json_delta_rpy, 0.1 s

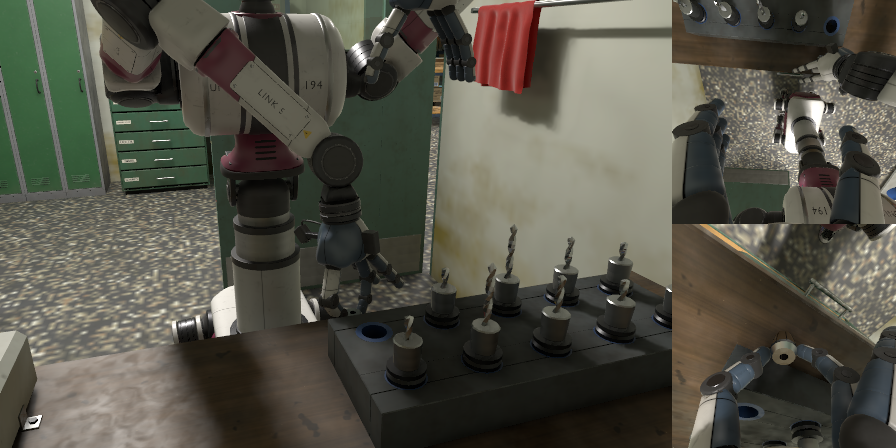R 506 52 38, 11 9 -99, -59 81 0, 28, tips 0 -24 145, 23 102 129, 0 21 147, -23 103 129. L 422 183 380, 0 0 -100, 0 -100 0, 126, tips 0 76 145, 23 -74 147, 0 -74 147, -23 -74 147. Camera 1146 -173 427, -90 28 -34, 30 95 0

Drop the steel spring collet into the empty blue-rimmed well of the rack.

{"right": {"grip": 0.06, "thumb": {"thumb_x": 0.0, "thumb_y": -4.6, "thumb_z": -1.0}, "middle": {"middle_x": 0.0, "middle_y": 2.3, "middle_z": -0.9}}}
